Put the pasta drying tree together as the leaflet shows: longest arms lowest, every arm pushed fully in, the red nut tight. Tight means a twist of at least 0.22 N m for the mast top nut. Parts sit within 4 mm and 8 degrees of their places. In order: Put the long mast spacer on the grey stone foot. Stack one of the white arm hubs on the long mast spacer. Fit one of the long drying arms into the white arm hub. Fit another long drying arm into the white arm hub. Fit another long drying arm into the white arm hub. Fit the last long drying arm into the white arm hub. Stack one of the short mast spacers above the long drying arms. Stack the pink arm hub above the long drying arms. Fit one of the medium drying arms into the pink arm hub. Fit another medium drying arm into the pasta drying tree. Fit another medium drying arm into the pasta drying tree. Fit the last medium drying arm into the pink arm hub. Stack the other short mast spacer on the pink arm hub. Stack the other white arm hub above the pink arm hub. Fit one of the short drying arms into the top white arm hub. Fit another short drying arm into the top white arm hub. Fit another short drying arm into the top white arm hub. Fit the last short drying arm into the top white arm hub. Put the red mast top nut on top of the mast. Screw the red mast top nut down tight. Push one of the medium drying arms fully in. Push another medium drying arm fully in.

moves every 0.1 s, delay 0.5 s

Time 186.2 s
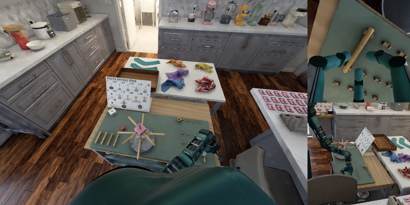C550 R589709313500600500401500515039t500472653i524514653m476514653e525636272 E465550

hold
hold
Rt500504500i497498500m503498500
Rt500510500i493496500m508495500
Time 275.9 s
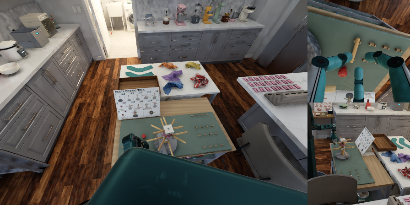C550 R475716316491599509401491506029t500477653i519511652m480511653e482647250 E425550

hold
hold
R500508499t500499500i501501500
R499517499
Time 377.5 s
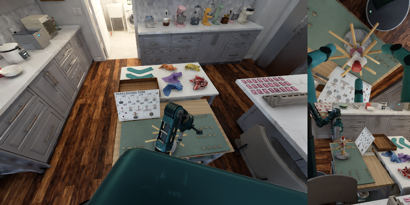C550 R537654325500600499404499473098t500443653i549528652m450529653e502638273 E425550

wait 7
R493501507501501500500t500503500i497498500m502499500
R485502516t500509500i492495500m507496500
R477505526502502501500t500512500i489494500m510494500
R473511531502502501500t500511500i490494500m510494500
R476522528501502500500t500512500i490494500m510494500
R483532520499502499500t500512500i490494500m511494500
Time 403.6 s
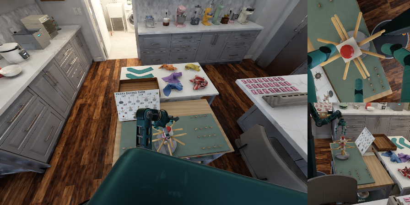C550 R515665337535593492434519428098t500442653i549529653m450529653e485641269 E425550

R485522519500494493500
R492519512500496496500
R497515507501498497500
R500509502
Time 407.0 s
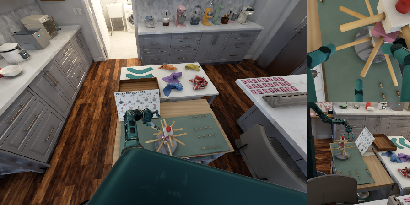C550 R502689359557582496453528417099t500442653i549529653m449529653e475632284 E425550

hold
hold
hold
hold
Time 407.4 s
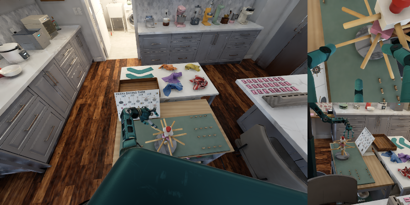C550 R498684359557582496453528417099t500442653i549529653m449529653e474632284 E425550

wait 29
R504492504499505500500t500503500i497498500m502499500
R510485509499510501500t500509500i492496500m507496500
R523481516500513502500t500511500i490494500m510494500
R536484519502515504500t500511500i490494500m510494500
R549487521504515506500t500511500i490494500m510494500
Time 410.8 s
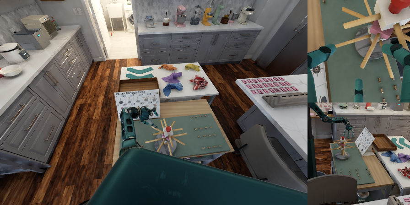C550 R498684359557582496453528417099t500442653i549529653m449529653e474632284 E425550

R555491521506514508500t500512500i490494500m511494500
R557497518510514511500t500512500i489494500m511494500
R554503514514514512500t500513500i489494500m511494500
R550511507517514513500t500513500i489494500m511494500
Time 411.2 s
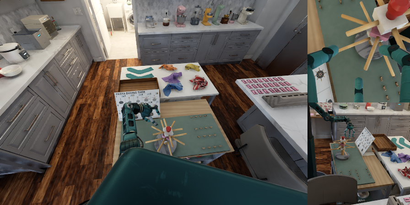C550 R505678363554583488441527424081t500452653i542524653m457525653e477623295 E425550

R545518502519514513500t500512500i489494500m511493500
R536524494521514513500t500506500i495497500m507496500
R526526487522514512500t500504500i495497500m506497500
R516525483521512510500t500504498i496498498m504498498
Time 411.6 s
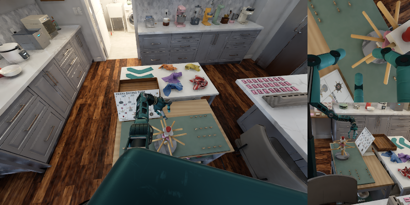C550 R526676371539591487423525441053t500466653i530517653m469518653e490612304 E425550

R508519484519509508500t500508497i491495496m509495496
R503514487515507506500t500501500i499499500m501499500
R501508490511505504500t500498501
R500504495506502502500
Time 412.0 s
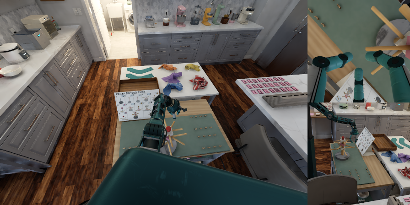C550 R542683372523597504410522462029t500478653i520511653m479512653e500616300 E425550

R500502499502501501500
hold
hold
R500500499
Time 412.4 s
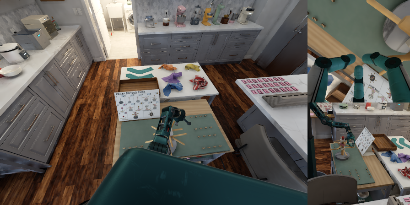C550 R546691367512595529403518483018t500483651i515508651m485509651e502632284 E425550

hold
hold
R501506502
R501513505
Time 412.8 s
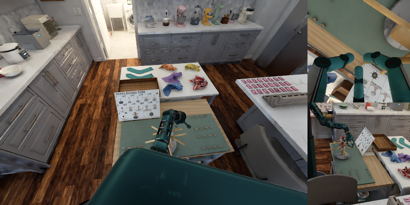C550 R546692366511594532403517485022t500481652i517510652m483510653e502632282 E425550

R502516506
R501515505500499500500
R500510502
R499504499
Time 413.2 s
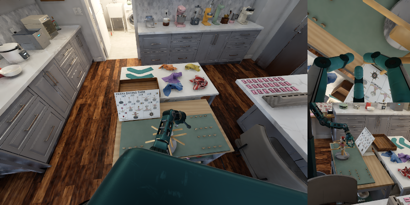C550 R546693366511594532403517484022t500481652i517510652m483510653e503632283 E425550

R498500497
R497500495
hold
hold
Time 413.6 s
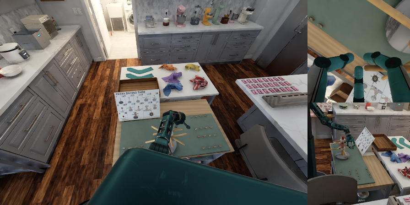C550 R547699368511594532403517484022t500481652i517510652m483510653e504629286 E425550

R500500499
R501500498
R502500498
R503500498m501499499
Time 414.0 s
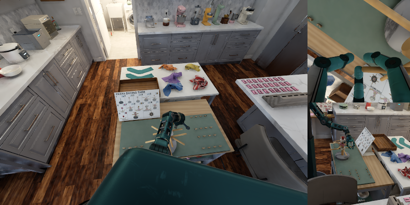C550 R546699367511594532403517484023t500481652i517510652m482510653e503631285 E425550

hold
hold
R500500501
R501500503
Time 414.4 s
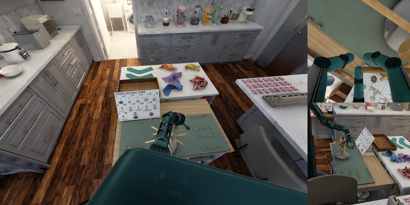C550 R546699366511594532403517484023t500481652i517510652m482510653e503631284 E425550

R502499504
R503499504
R502494502
R500487498
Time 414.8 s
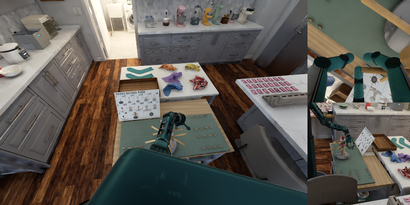C550 R547699366511594532403517484023t500481652i517510652m483510652e503631284 E425550

R498483494
R497484493
R498489496
hold
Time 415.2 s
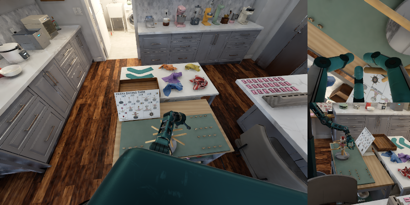C550 R548698368511594532403517484022t500481652i517510652m483510652e504629286 E425550

R500499500
hold
hold
hold
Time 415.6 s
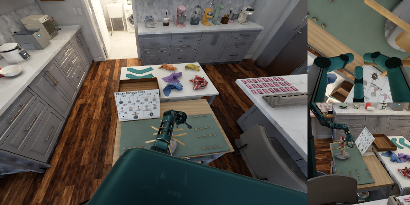C550 R547692366511594532403517484022t500481652i517510652m483510652e503632282 E425550

hold
hold
hold
hold
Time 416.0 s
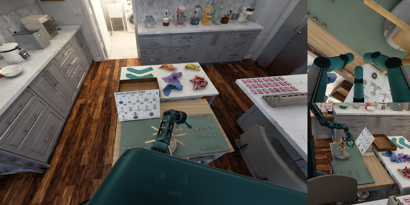C550 R547692365511594532403517484022t500481652i517510652m483510652e503632282 E425550

hold
hold
hold
hold
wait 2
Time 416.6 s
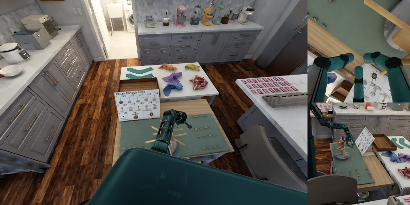C550 R547692365511594532403517484022t500481652i517510652m483510652e503632282 E425550

hold
R500500500
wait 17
R501494505496504502500t500497500i503502500m497502500
R502485510492507504500t500491500i508505500m492504500
R501471513488511506500t500486500i512507500m488507500
R498462508485512508500t500483500i515509500m485509500
R495454495485506507500t500483500i516509500m484509500
R492455479487498506500t500482500i516509500m484510500
R491463466492492504500t500482500i516509500m484509500
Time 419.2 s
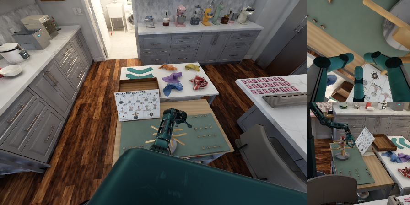C550 R547689368510596527402514488028t500477652i519511652m481511652e504628288 E425550

R492469460497489503500t500486500i513508500m487507500
R493476456500487501500
R493478455503486500500
R492480453505485500500
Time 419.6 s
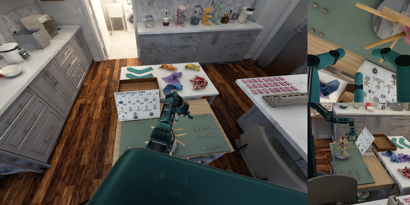C550 R545673365503600507400503495070t500456652i537521653m463521652e506618296 E425550

R491480451506485499500
R490480448507484497500
R490480447507484496500
R491481448507485495500
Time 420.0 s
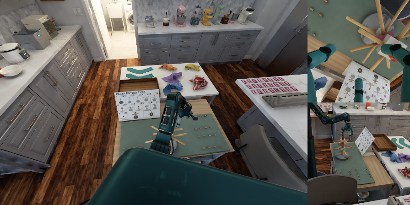C550 R542661349500600507403501478098t500442652i549529653m451528652e505631284 E425550

R492482453507487495500
R493486464505490496500
R495490475503493496500
R497496487501496498500
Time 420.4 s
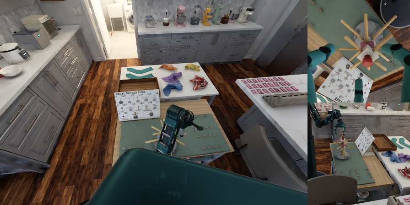C550 R538653329501599517410508457099t500442652i550529653m451529652e501641266 E425550

R499499495
hold
R500500500500500500500
hold
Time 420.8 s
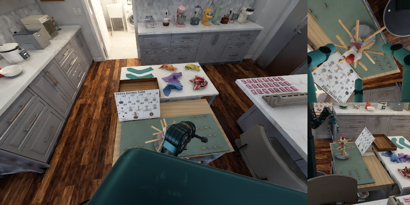C550 R535647314504597525418518446099t500442652i550529653m451529652e498646254 E425550

hold
hold
hold
hold
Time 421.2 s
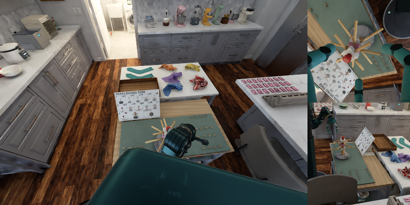C550 R535646312504597525419518444099t500442652i550529653m451529652e498646253 E425550

hold
hold
hold
hold
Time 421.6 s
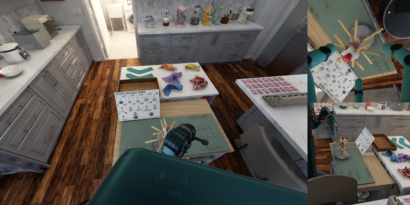C550 R535646312504597526419518444099t500442652i550529653m451529652e498646253 E425550

hold
hold
hold
hold
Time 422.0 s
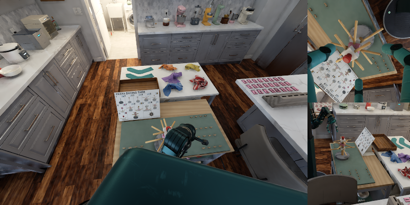C550 R535646312504597525419518444099t500442652i550529653m451529652e498646253 E425550

done
